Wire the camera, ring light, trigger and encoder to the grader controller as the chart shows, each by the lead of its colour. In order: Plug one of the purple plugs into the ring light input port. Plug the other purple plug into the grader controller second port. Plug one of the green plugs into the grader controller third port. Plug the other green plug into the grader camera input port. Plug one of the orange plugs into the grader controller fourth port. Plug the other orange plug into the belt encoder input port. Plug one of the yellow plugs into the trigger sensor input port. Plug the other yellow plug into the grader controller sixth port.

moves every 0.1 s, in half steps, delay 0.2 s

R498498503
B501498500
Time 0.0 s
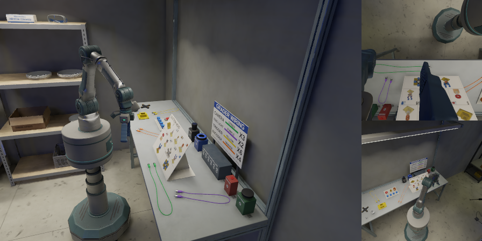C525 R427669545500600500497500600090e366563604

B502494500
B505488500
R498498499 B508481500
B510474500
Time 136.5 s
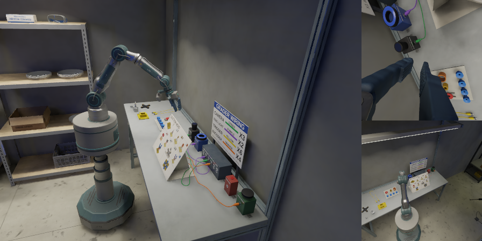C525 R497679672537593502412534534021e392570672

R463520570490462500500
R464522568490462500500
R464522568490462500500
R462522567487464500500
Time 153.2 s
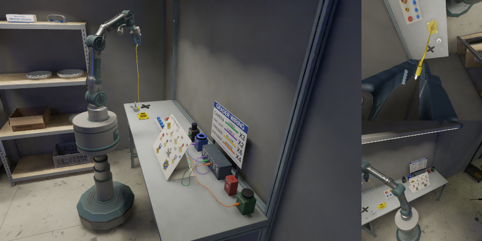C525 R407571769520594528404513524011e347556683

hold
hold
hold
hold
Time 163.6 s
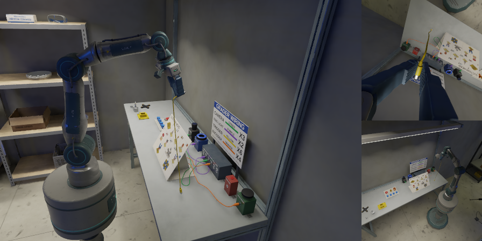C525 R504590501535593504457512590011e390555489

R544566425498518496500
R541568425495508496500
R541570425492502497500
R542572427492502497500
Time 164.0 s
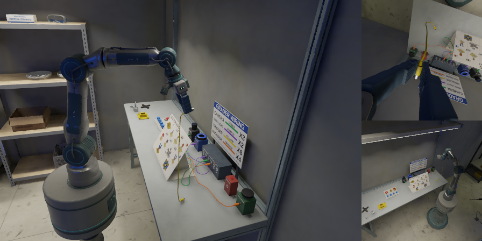C525 R514604485537593500471512595011e395556488

R544574431494502495500
R548578436494502495500
R552578444494500495500
R557580453494500495500
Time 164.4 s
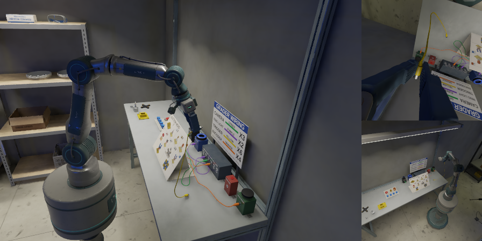C525 R523620470539592496472516595011e403557485

R562580463
R569580473497500495500
R574580487
R576582501501500496500
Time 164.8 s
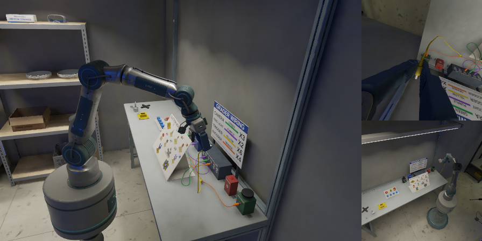C525 R537639460541591493473520594011e419562481

R575580518504498501500
R569580532506498505500
R557582547507498511500
R545584559510498513500
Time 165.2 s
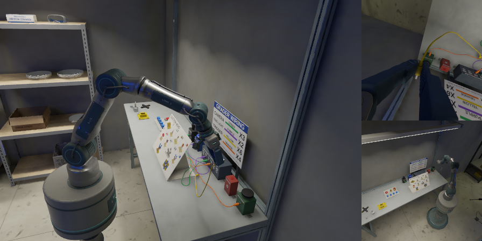C525 R551653461540591495472518595011e432568479

R534584570510498516500
R523584574511498519500
R512584575510498523500
R503584574510498523500
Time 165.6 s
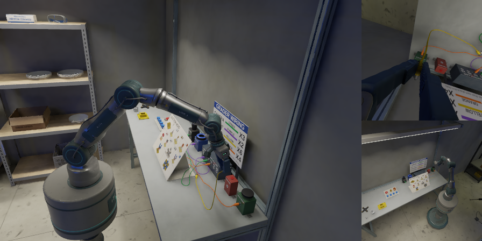C525 R560671473530595501470508595011e449580481

R496586570508498522500
R490586568507498521500
R487588566505498519500
R487590561505498517500
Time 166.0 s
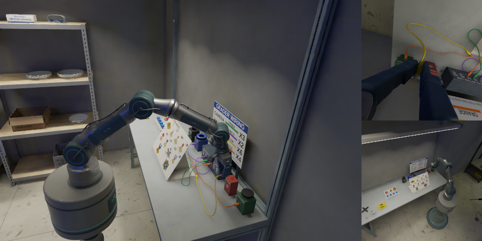C525 R562689487514599507469497595011e461593485

R491594557504498514500
R493594551504500508500
R498590542502500504500
R503578535
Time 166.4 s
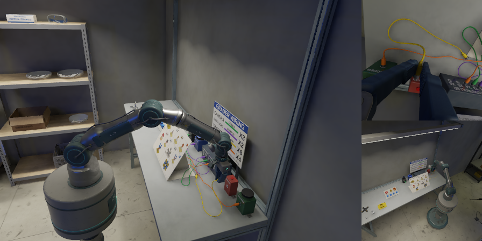C525 R560709500502599510468491594011e470605490

R510566523
R514552514
R511530506
R503510502
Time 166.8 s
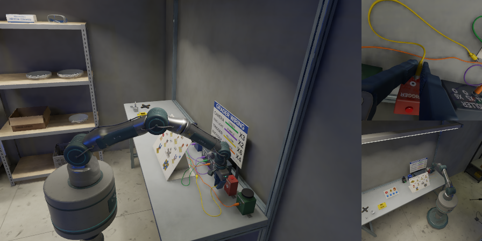C525 R562725506500599511468490594011e476617494

R500498500
hold
hold
hold
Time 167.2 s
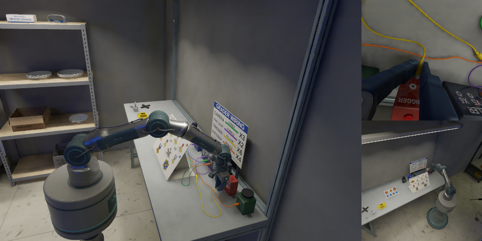C525 R563728507501599511468490594011e477621494

hold
hold
R497496500
hold
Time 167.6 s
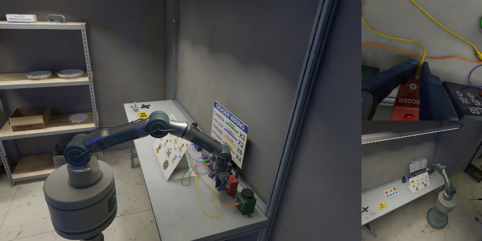C525 R563728507501599511468490594011e478621494

hold
hold
hold
hold
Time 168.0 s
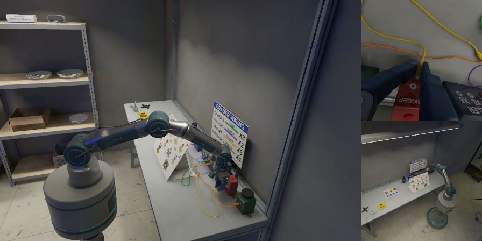C525 R563728507501599511468490594011e478621494

hold
hold
hold
hold
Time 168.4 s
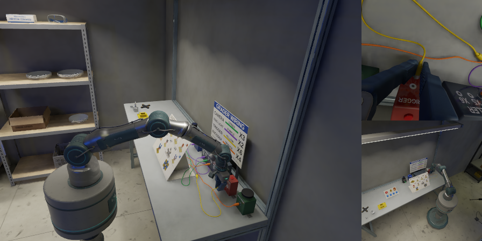C525 R563728507501599511468490594011e477621494

hold
hold
hold
R510496503499500504500
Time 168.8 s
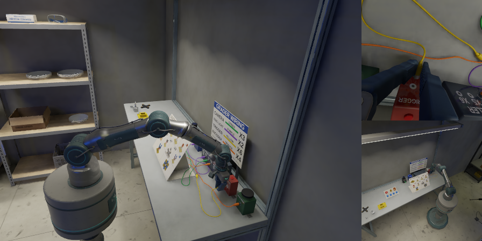C525 R563728507501599511468490594011e478621494

R519494505498500509500
R518496506497500508500
R512498504
R508496503
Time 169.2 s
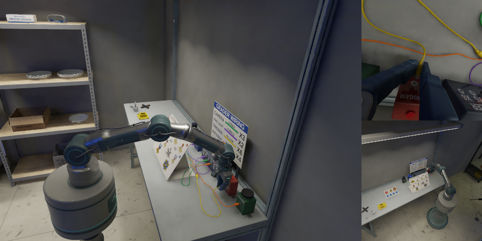C525 R566728508497599510469489594011e479626495

R508496503
hold
hold
hold
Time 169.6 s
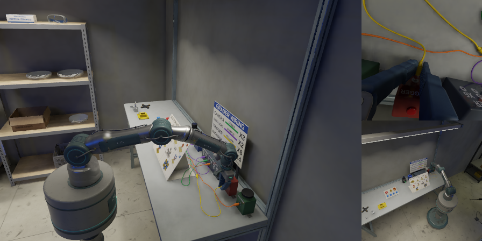C525 R568728509496599509469490594011e481632496

hold
R504496501
R510496503
R513498503
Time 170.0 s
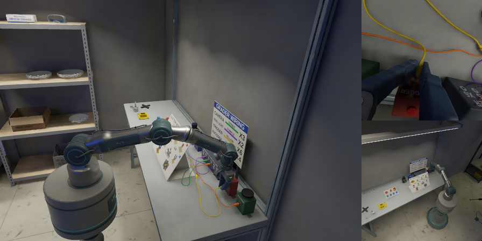C525 R568728509497599509469490595011e481632496

R513498503
R513498503
R512498504
R506498502501500498500
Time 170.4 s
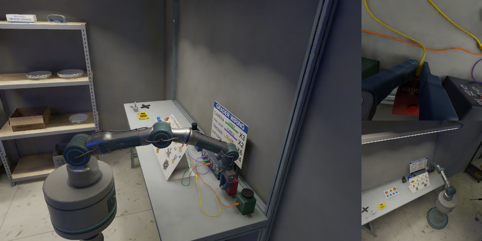C525 R570728509496599509469490594011e482636496

hold
R503498500
R498498499
R497498498
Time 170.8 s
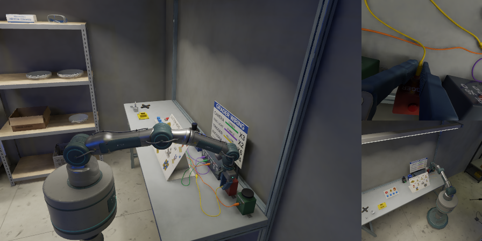C525 R570728509496599510469489594011e482638496

R494498498
hold
R494496498
hold
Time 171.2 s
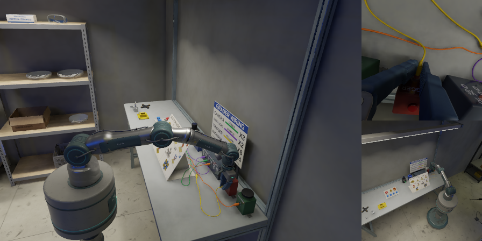C525 R570728509497599510469490594011e482635496

hold
R494496498500500500510
R494496498500500500507
hold
hold
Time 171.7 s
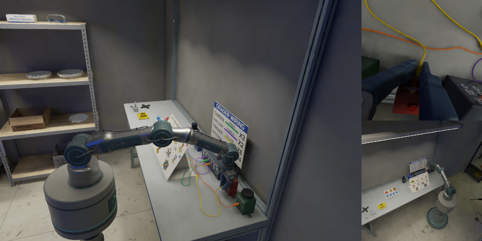C525 R570728509497599510468490594011e481634496

hold
R497498500
R497492500
R498480499
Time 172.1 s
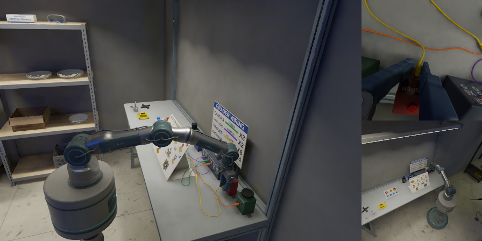C525 R570727509496599510469489594018e481634496

R498466496
R498456496
R497452495500500500503
R495452493
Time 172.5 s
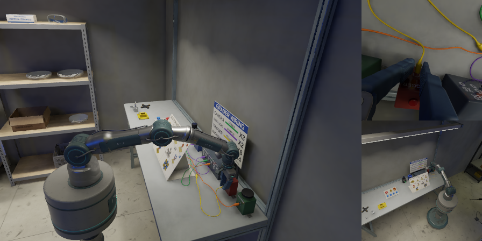C525 R570724509497599510469490594018e481633496

R495464493
R495480496
hold
hold
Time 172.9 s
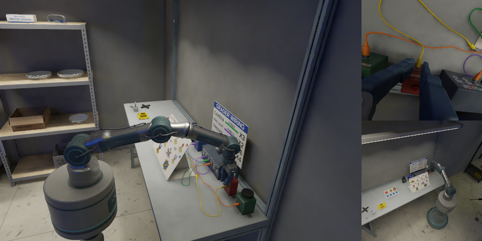C525 R570716508497599510469490594018e480628495

hold
hold
hold
R496490499498492499486
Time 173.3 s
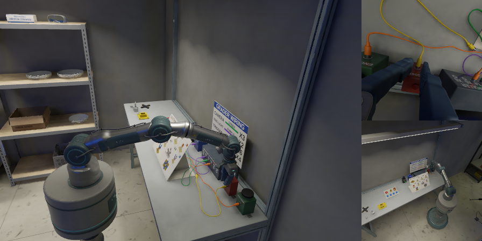C525 R570715508496599510469490594021e480628495

R497484498498484499500
R495482496497476498500
R494488495497472498500
R492492494497468498500
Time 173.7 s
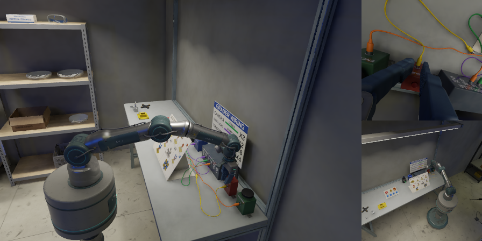C525 R570713507496600509462491592011e480627495

R490496490497466500500
R489498489497464500500
R487500487496462502500
R484504485496462502500
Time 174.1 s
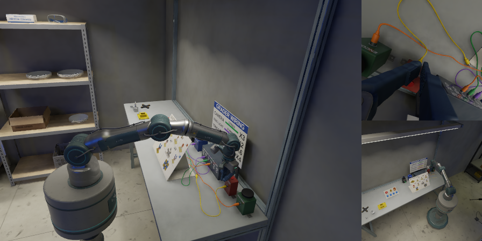C525 R569712506496600506441493580003e479626495

R484506482496462502500
R482506481496462505500
R482508481496460505500
R482512481496460505500
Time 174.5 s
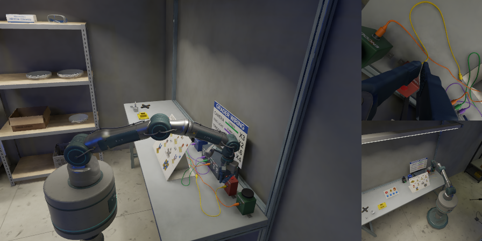C525 R566714503493600501421494561003e479625495

R482510481498462506500
R480510480497462508500
R482512478498462509500
R480514480498462509500
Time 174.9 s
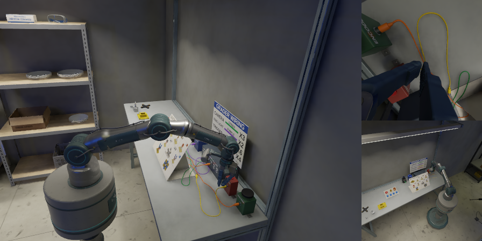C525 R563716499489599497407491537003e479625495

R482514478498462509500
R480514480500462510500
R480514480500462510500
R479516478500462510500
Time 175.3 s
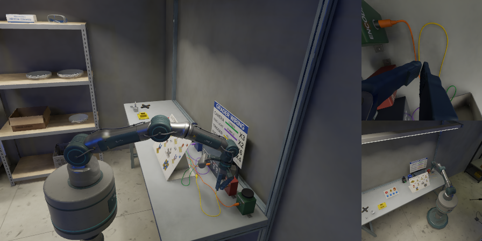C525 R560720494485599492402485509003e479626494

R480516480500462513500
R480516480502464514500
R482516481502464514500
R480516480500464513500
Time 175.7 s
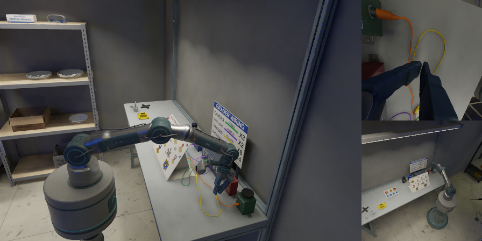C525 R557724490479597488404477482003e480629493

R480518480502466514500
R481522482503470512500
R481526482503476510500
R483530486501484506500
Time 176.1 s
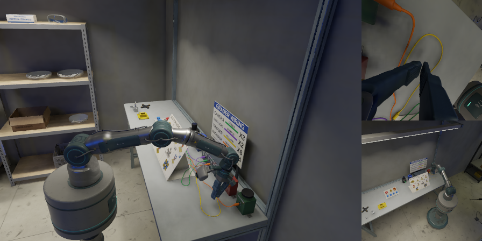C525 R554728486473595484415469458003e481633493

R485530490
R489522494
R492508497500500500500
hold
